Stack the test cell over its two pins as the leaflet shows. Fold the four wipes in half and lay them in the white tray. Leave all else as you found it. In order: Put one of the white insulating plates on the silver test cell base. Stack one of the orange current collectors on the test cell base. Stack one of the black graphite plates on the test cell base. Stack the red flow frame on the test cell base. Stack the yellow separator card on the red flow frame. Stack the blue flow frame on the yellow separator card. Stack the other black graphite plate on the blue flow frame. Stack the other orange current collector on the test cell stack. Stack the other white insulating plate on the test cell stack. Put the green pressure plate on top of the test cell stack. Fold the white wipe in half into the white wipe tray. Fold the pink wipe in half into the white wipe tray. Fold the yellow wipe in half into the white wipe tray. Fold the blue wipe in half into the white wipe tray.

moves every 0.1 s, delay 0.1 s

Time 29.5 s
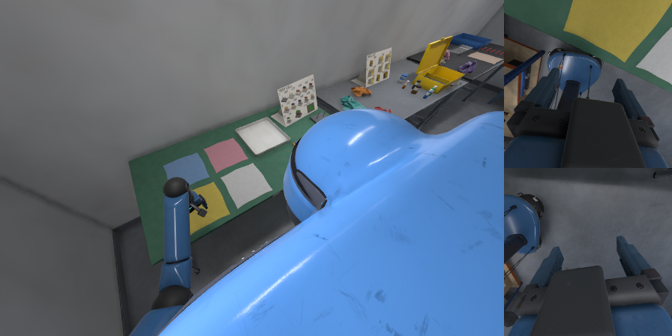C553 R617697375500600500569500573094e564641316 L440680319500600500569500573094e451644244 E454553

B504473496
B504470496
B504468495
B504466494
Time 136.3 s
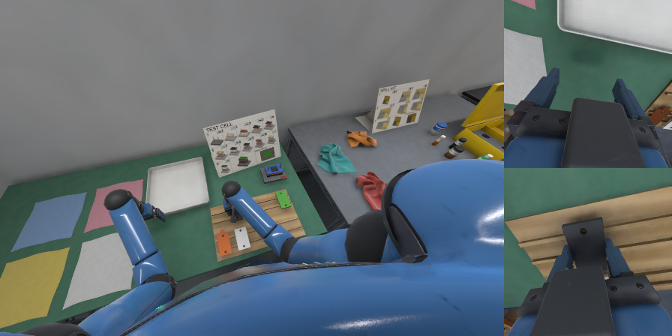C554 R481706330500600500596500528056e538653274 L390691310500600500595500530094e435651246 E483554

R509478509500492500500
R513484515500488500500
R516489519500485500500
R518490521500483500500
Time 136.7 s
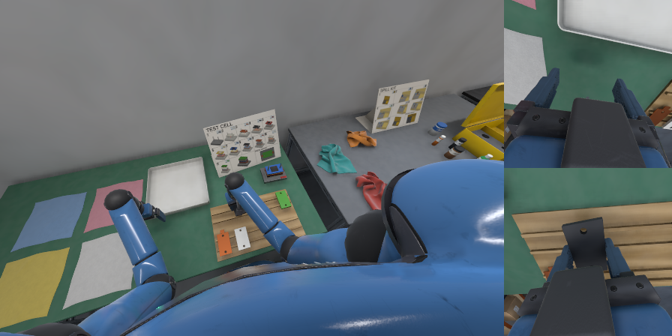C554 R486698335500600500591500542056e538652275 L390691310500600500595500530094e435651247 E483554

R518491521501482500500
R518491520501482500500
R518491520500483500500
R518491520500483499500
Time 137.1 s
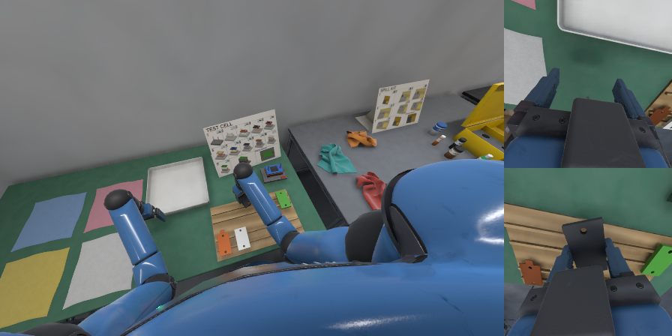C554 R493694344499600500576501565056e538652279 L390691310500600500595500530094e435651247 E483554

R518491521500482499500
R518491521500482500500
R518491521501483500500
R518491520501483500500
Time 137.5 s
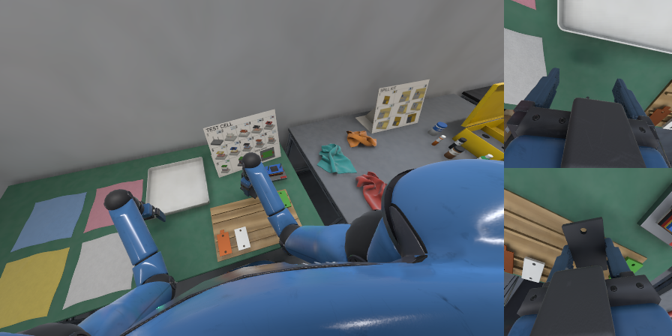C554 R501691353499600499556501583056e538650284 L390691310500600500595500530094e435651246 E483554

R518490520500483500500
R518491520500483500500
R518492521501483499500
R520493523501483499500
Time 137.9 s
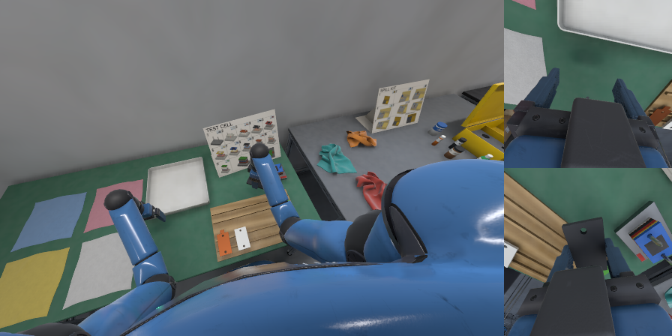C554 R509687363499600500533501594056e538649290 L390691310500600500595500530094e435651247 E483554

R522494526500482500500
R525497529500482500500
R527499531500483500500
R528499532501483500500
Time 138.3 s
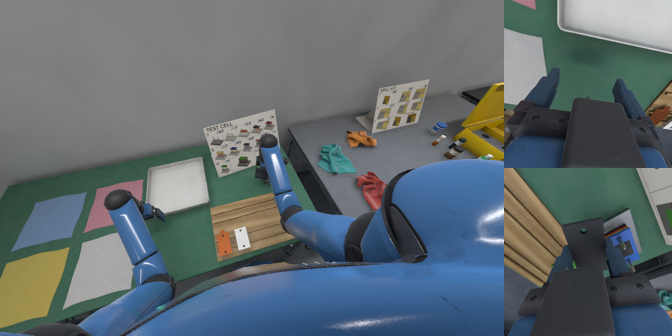C554 R519685375499600499506501600056e540645299 L390691310500600500595500530094e435651247 E483554

R528499532501483500500
R525500528500484499500
R521501524501487499500
R514503515501492500500
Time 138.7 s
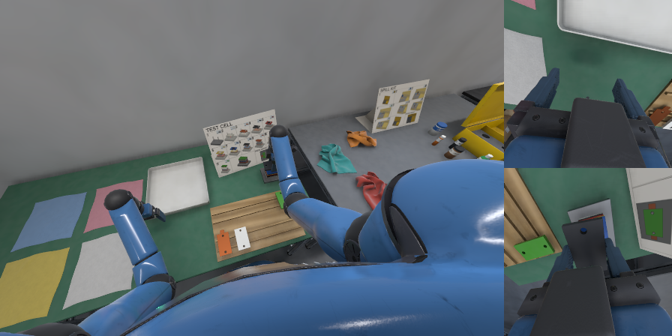C554 R530686388500600499481501598056e542640309 L390691310500600500595500530094e435651246 E483554

R506505506500496500500
R502504502
hold
R500499500501500500500
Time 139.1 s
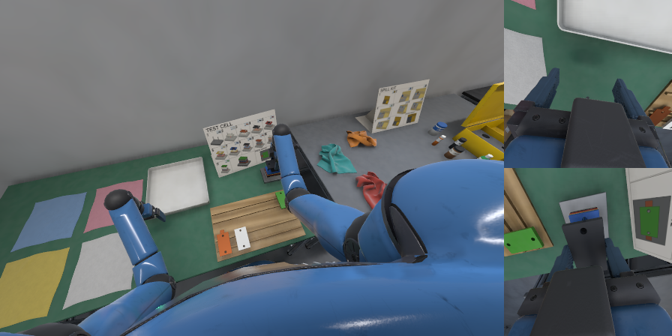C554 R533688391500600499476501597056e544638313 L390691310500600500595500530094e435651246 E483554

hold
hold
R499500499
R499501499
R500503499
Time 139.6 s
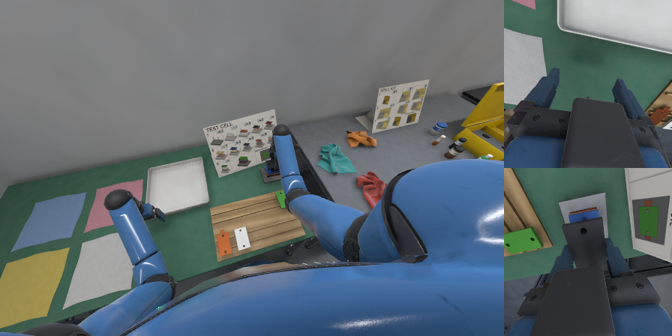C554 R533688391500600500476500597056e544638313 L390691310500600500595500530094e435651246 E483554

R500504499
R500506500
R500508500
R500511500
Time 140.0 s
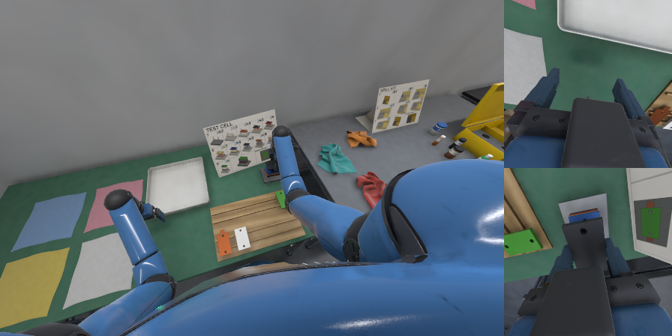C554 R533690391500600500476500597056e544638312 L390691310500600500595500530094e435651247 E483554

R500514499
R500514499
R500513500
R500509500
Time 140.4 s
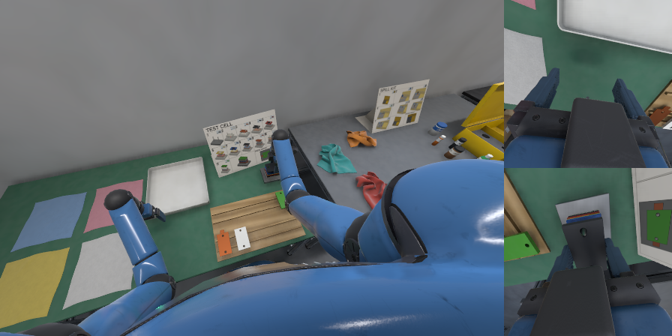C554 R533696391500600500476500597056e544639312 L390691310500600500595500530094e435651246 E483554

R500505500
R500503499
R500501500
hold
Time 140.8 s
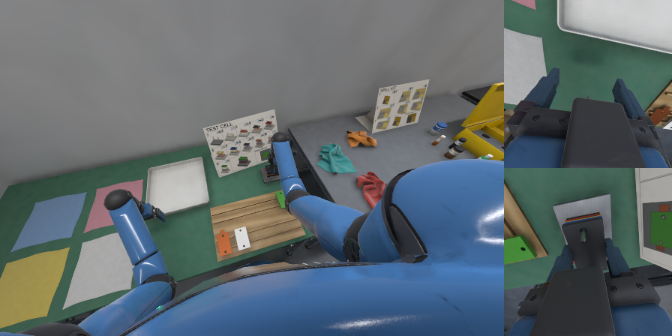C554 R533699391500600500476500597056e544639312 L390691310500600500595500530094e435651247 E483554

hold
R500501500500500500520
hold
hold
hold
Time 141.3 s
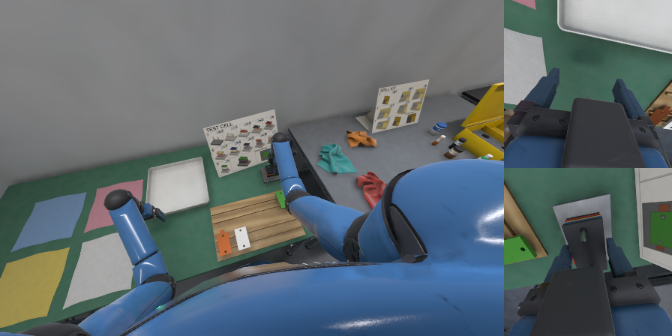C554 R533699391500600500476500597068e544639312 L390691310500600500595500530094e435651247 E483554

hold
hold
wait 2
R500498500
R500495500
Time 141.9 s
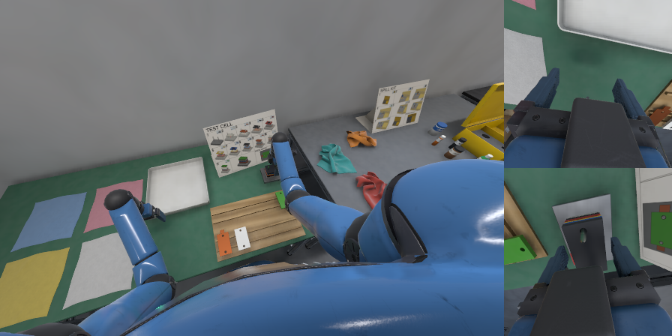C554 R533699391500600500476500597076e544639312 L390691310500600500595500530094e435651247 E483554

R500485500
R500477499
R498473496500502500500
R494474490499504500500
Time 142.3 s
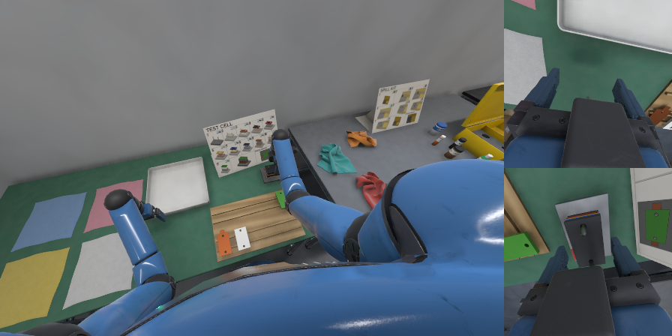C554 R533693391500600500476500597076e544639312 L390691310500600500595500530094e435651246 E483554

R487482480499509500500
R480492470500513500500
R476499464500516500500
R475501461499517500500
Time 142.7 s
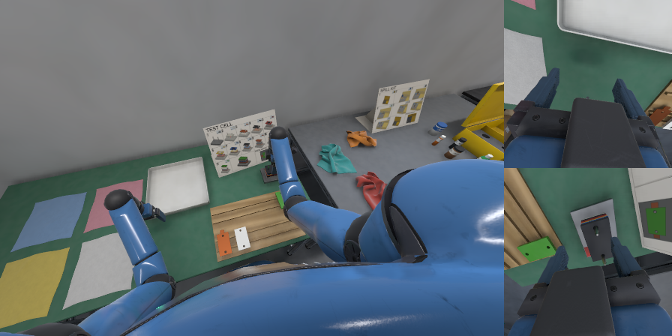C554 R528685383500600500488500599076e542642305 L390691310500600500595500530094e435651246 E483554

R475501460499517500500
R475502461500517501500
R475504461500518501500
R475505461499518500500
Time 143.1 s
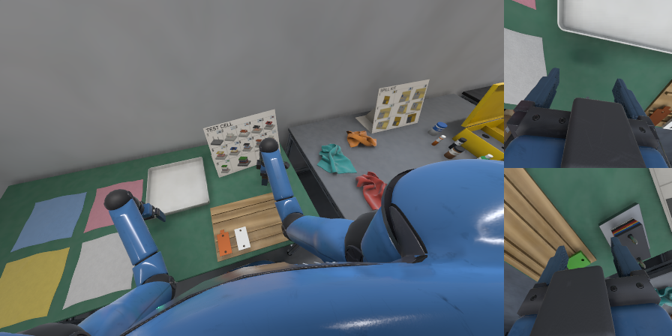C554 R517686366500600501515500599076e541648292 L390691310500600500595500530094e435651247 E483554

R475506461499517500500
R474508461499517501500
R475508461499517501500
R475508461499517500500
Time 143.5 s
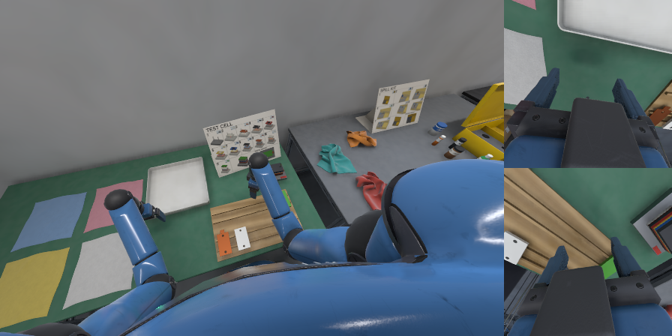C554 R506688348500600500541500591076e541652280 L390691310500600500595500530094e435651247 E483554

R475508462500517500500
R474508462500518501500
R474508461499518501500
R475508461499517500500
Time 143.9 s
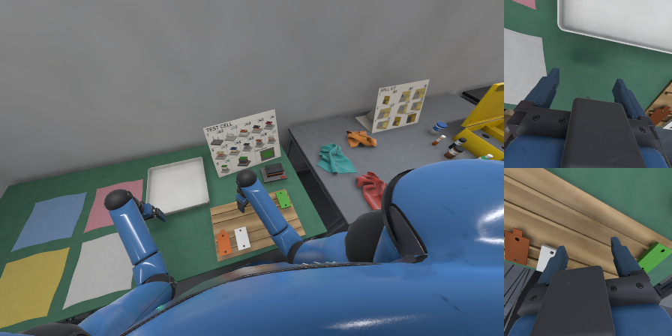C554 R495692331500600501563500577076e543654270 L390691310500600500595500530094e435651247 E483554

R475508461500517500500
R475508461500517501500
R474508462499517501500
R474508462499518501500
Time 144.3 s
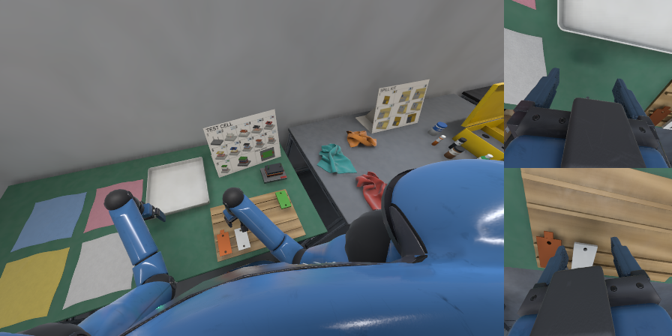C554 R484695314500600501581499558076e546654265 L390691310500600500595500530094e435651247 E483554

R475508462499517501500
R476509464499516500500
R481512472499512500500
R488514482500508501500
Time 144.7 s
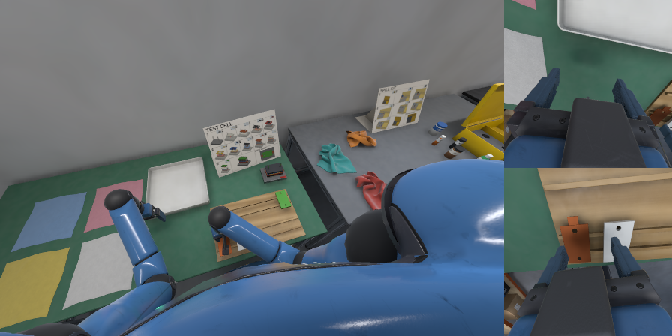C554 R474699297500600501594499535076e545654264 L390691310500600500595500530094e435651247 E483554

R494517492500504501500
R498519498
R500518500
R500515500
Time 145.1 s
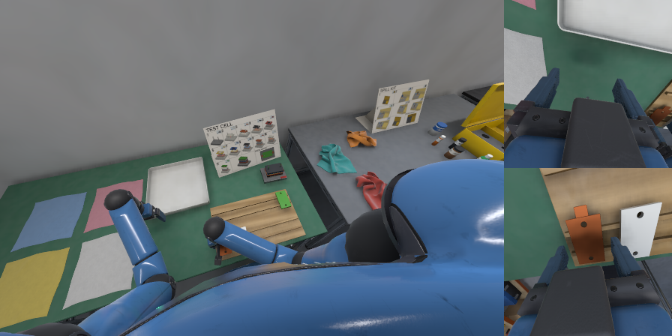C554 R470706292500600501596500528076e545654263 L390691310500600500595500530094e435651247 E483554

R500509500
R500504500
hold
hold
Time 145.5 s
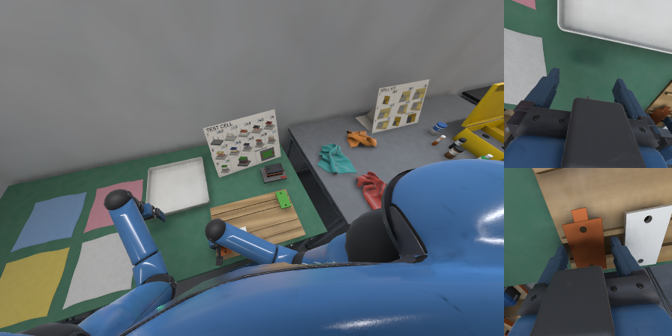C554 R471711292500600500596500528076e545654263 L390691310500600500595500530094e435651247 E483554

hold
R500500500500500500497
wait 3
R500499500500500500497
R500499500500500500497
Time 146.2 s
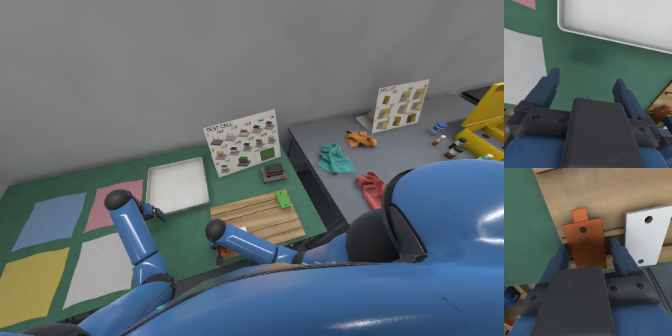C554 R471711292500600500596500528073e545654263 L390691310500600500595500530094e435651247 E483554

R500500500500500500497
R500500500500500500497
R500500500500500500497
R500499500500500500497
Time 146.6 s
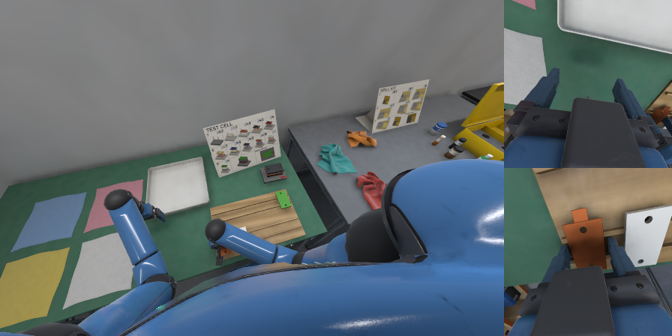C554 R471711292500600500596500528067e545654263 L390691310500600500595500530094e435651247 E483554

R500500500500500500497
R500500500500500500497
R500500499500500500497
R500499499500500500497
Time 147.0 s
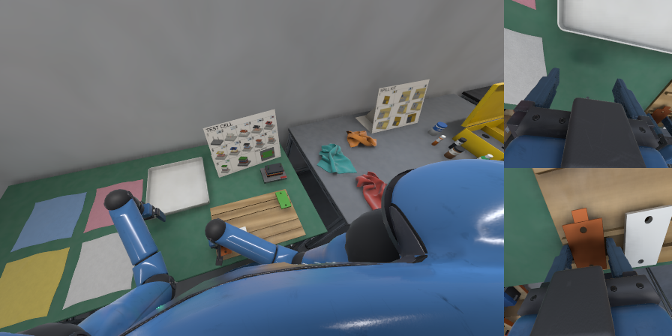C554 R470711292500600500596500528061e545654263 L390691310500600500595500530094e435651247 E483554

R500500500500500500497
R500500500500500500497
R500500500500500500497
hold
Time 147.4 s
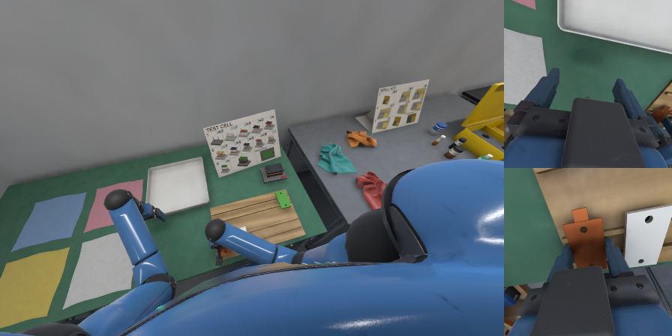C554 R471711292500600500596500528056e545654263 L390691310500600500595500530094e435651247 E483554

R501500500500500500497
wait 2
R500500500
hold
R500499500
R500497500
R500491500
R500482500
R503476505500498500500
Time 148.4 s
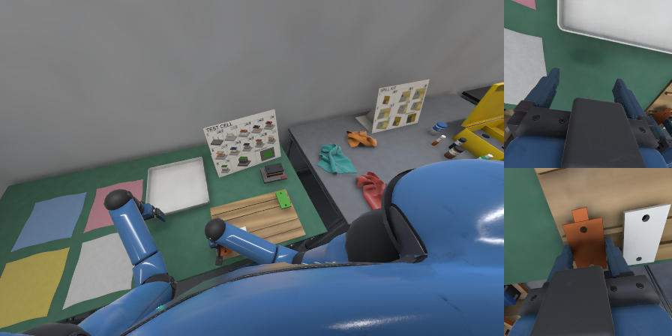C554 R471709292500600500596500528056e545654263 L390691310500600500595500530094e435651246 E483554

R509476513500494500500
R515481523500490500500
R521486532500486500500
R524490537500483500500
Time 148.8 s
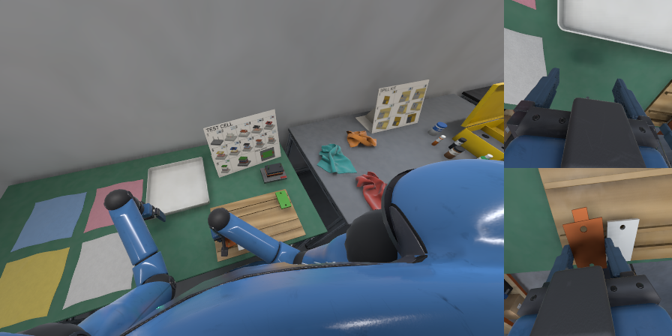C554 R475699300499600500592501539056e546654264 L390691310500600500595500530094e435651247 E483554

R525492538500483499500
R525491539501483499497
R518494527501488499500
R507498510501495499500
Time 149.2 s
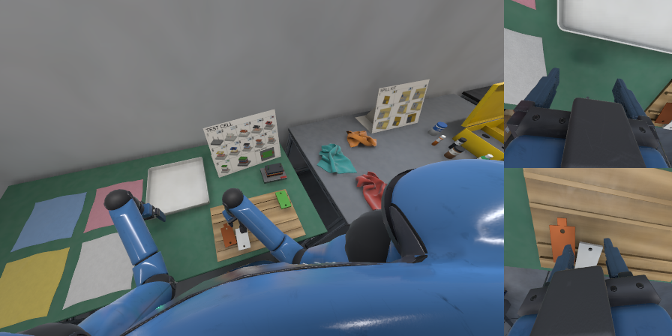C554 R486695316499600499579501561053e546654265 L390691310500600500595500530094e435651246 E483554

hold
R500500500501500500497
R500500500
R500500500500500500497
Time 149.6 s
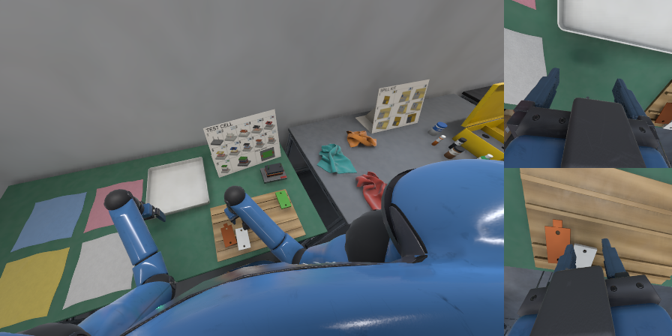C554 R486695317499600500578500563047e545654266 L390691310500600500595500530094e435651247 E483554

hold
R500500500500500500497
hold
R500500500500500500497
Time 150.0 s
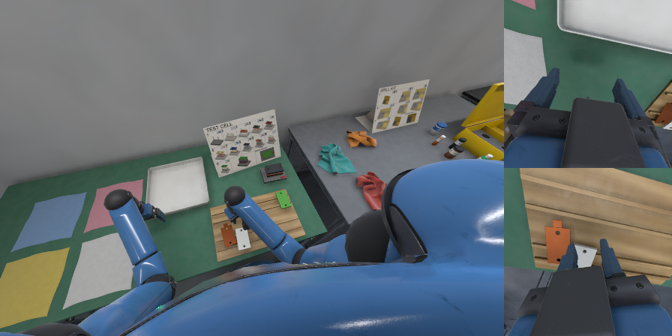C554 R486695317499600500578500563041e545654266 L390691310500600500595500530094e435651246 E483554

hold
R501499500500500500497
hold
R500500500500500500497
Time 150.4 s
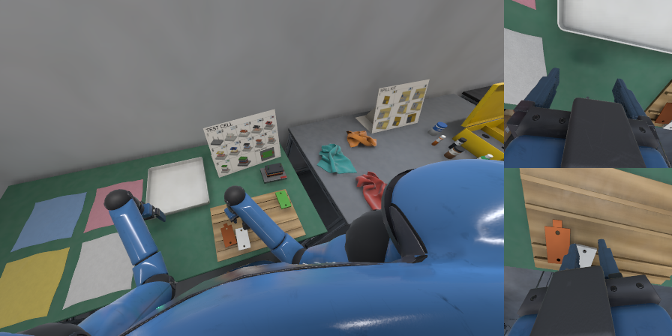C554 R486695317499600500578500563035e545654266 L390691310500600500595500530094e435651247 E483554

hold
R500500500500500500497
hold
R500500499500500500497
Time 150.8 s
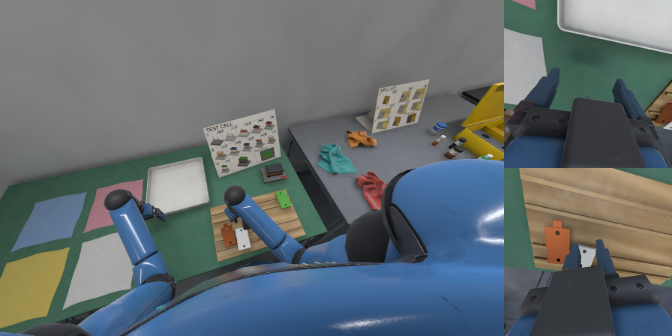C554 R486695317500600500578500563029e545654266 L390691310500600500595500530094e435651247 E483554

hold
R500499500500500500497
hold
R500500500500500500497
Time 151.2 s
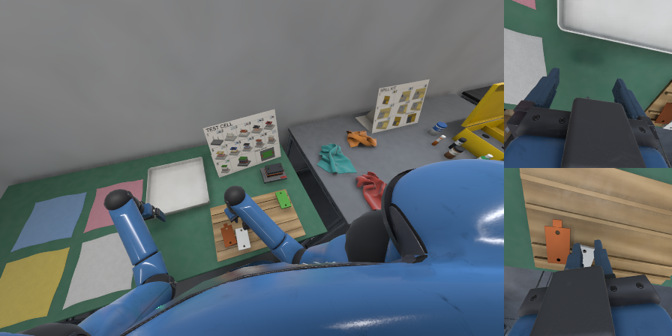C554 R486695317500600500578500563023e545654266 L390691310500600500595500530094e435651247 E483554

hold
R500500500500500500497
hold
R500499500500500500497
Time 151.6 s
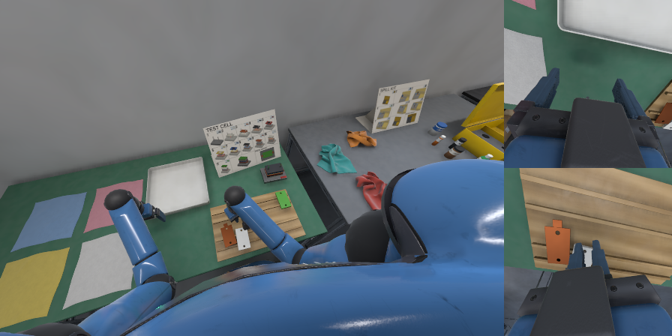C554 R486695317500600500578500563017e545654266 L390691310500600500595500530094e435651247 E483554

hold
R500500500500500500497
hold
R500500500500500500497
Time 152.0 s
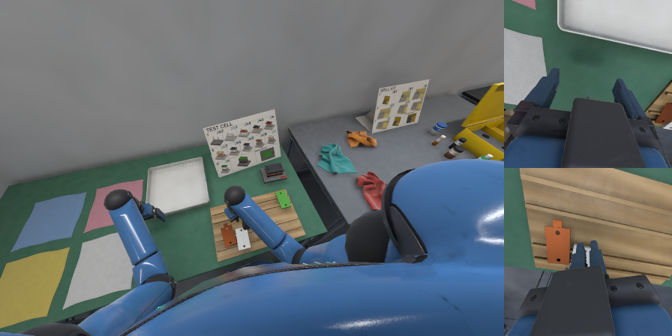C554 R486695317500600500578500563011e545654266 L390691310500600500595500530094e435651247 E483554

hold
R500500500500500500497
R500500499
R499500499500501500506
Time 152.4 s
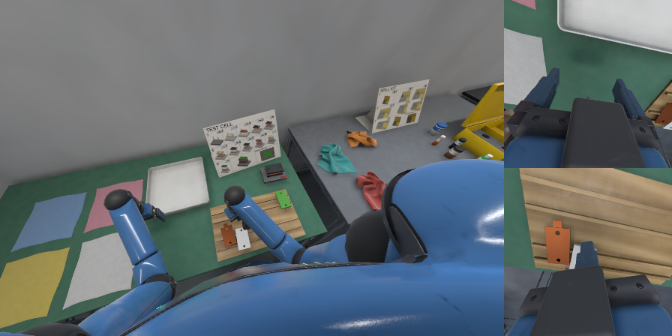C554 R486695317500600500578500563000e545654266 L390691310500600500595500530094e435651247 E483554

R495501497500503500517
R489503494499506500500
R484504492498509499535
R481505491498511499500
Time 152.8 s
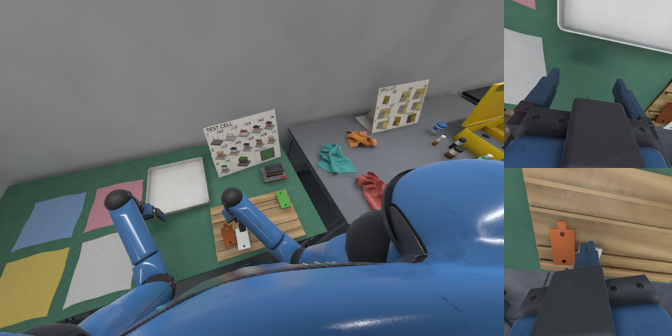C554 R483696315500600499582501557008e544654266 L390691310500600500595500530094e435651247 E483554

R481506490498511499537
R481506490498510499500
R483506491499510499519
R486507493499509500500
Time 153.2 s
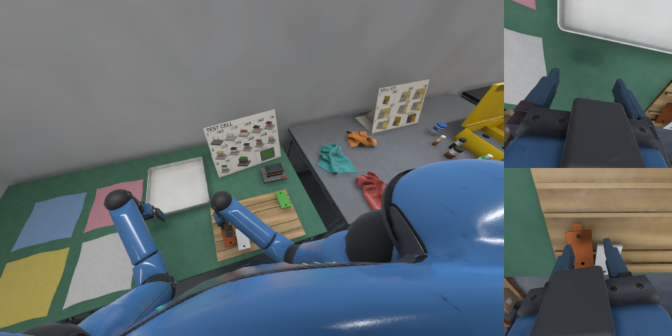C554 R475699311502600496590500543059e540653269 L390691310500600500595500530094e435651247 E483554

R491508495499506500500
R496511497
R499512498
R500513499
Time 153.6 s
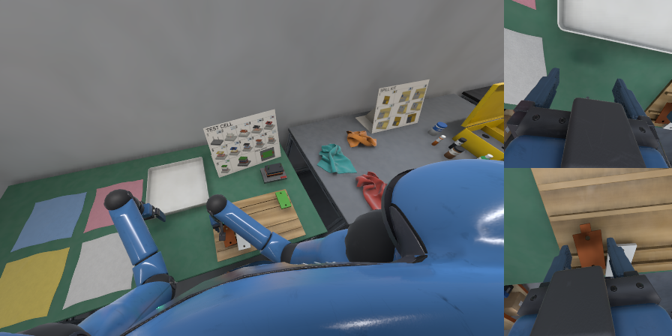C554 R471703309502600495593500537063e537653270 L390691310500600500595500530094e435651247 E483554

R500513499
R501512499
R501510499
R500508500
